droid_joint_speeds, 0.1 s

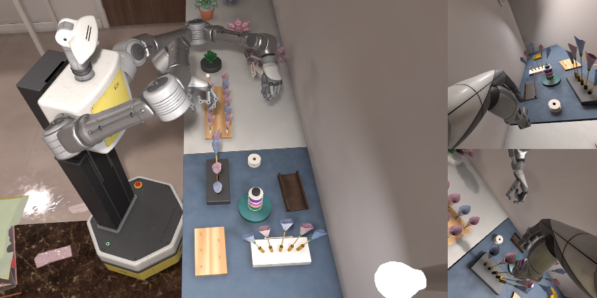R joints 119 14 -80 106 -105 91 -94, 407 155 345, 15 -31 -94, 90 43 1, 47, tips 13 19 134, 26 82 135, 7 82 135, -11 43 71. L joints 30 68 -17 99 109 -65 -25, 621 366 244, -3 -34 -94, -64 73 -24, 4, tips 17 -36 122, 18 -65 124, 7 -47 80, -11 -44 71. Torso joints 737. Base. Camera 811 -779 1397, -20 57 -79, 96 29 -3

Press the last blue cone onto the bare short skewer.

[-0.39, 0.40, -0.15, 0.15, -0.32, -0.50, -0.44, 0.55, 0.000, 0.000, 0.000, 0.000, 0.000, 0.000, 0.000, 0.000, 0.000, 0.000, 0.000, 0.000, -0.02, 0.01, 0.02, 0.00, 0.02, 0.00, -0.02, 0.96, 0.000, 0.000, 0.000, 0.000, 0.000, 0.000, 0.000, 0.000, 0.000, 0.000, 0.000, 0.000, 0.000, 0.000, 0.000, 0.00]
